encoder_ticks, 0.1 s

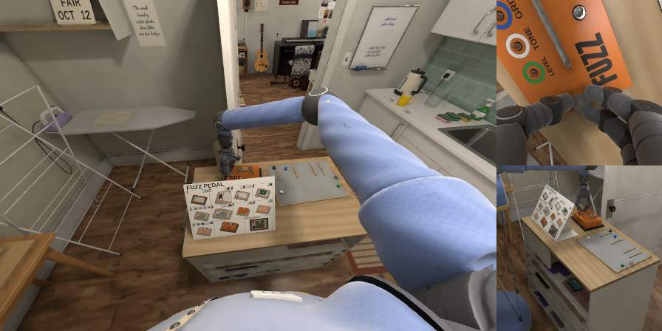R joints 85 12 -110 75 -69 0 10, 841 16 81, 0 0 -100, -81 58 0, 13, tips 0 -19 174, 15 16 177, -15 16 177. Torso joints 872. Base. Camera 139 -14 868, 68 -9 -73, -13 -99 0
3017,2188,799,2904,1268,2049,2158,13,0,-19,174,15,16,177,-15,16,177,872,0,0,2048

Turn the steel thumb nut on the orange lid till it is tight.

2990,2194,849,2893,1228,2017,2422,0,0,-4,168,15,5,173,-15,4,172,872,0,0,2048
